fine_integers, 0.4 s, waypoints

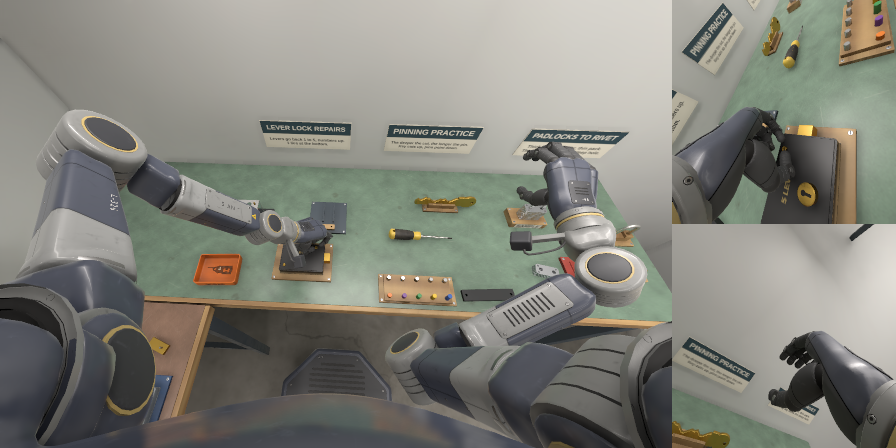R 479 -359 354, 77 -4 -64, 64 -3 77, 50, tips 15 14 124, 21 79 126, 4 79 125, -12 80 122, -28 82 109. L 452 82 33, 0 -1 -100, -62 79 0, 6, tips 17 -32 105, 19 -63 108, 7 -44 68, -10 -41 60, -22 -41 54. Base. Head 3 58. Camera 103 3 739, 53 3 -85, 5 -100 0
47939,-35863,35388,17396,16487,7686,5024,1451,1417,12446,2100,7935,12565,406,7948,12515,-1240,8009,12173,-2751,8182,10944,45196,8202,3305,10218,-29681,85,624,1702,-3243,10546,1889,-6285,10826,670,-4449,6814,-1033,-4144,6042,-2222,-4065,5425,0,0,0,545,10121

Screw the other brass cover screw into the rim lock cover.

47906,-35792,35431,17395,16479,7680,5029,1464,1385,12449,2096,7953,12566,404,7899,12540,-1243,7991,12170,-2743,8223,10869,45078,8334,3264,20023,-24207,123,561,1702,-3243,10646,1791,-6177,10820,670,-4356,7383,-1025,-4002,6516,-2065,-3873,5802,-2,7,1,552,10118
